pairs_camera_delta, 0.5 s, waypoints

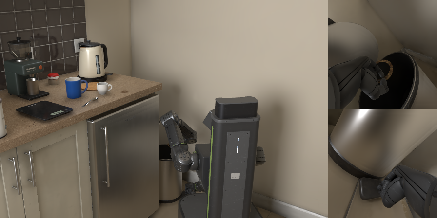R 165 612 2702, -24 79 57, -59 -58 56, 0, tips 18 37 67, 15 39 104, 5 36 63, -8 34 56, -19 32 50. L 72 280 2596, -27 83 49, 77 49 -41, 0, tips 14 -29 91, 16 -45 91, 5 -38 54, -8 -35 48, -18 -35 44. Camera 1512, 1 -94 -34

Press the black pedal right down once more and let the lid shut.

R: position x=+2 y=+10 z=+3 rotation rx=-0.3 ry=+0.3 rz=-0.6 thumb thumb_x=+0 thumb_y=+0 thumb_z=+0 index index_x=+0 index_y=+1 index_z=+0 middle middle_x=+0 middle_y=+0 middle_z=+0 ring ring_x=+0 ring_y=+0 ring_z=+1 little little_x=+0 little_y=+0 little_z=+0 | L: position x=+0 y=+1 z=-1 rotation rx=-0.1 ry=+0.2 rz=-0.5 grip=+3 thumb thumb_x=+0 thumb_y=+3 thumb_z=+0 index index_x=-1 index_y=-3 index_z=+0 middle middle_x=+0 middle_y=+0 middle_z=+0 ring ring_x=+0 ring_y=+1 ring_z=+1 little little_x=+0 little_y=+0 little_z=+0
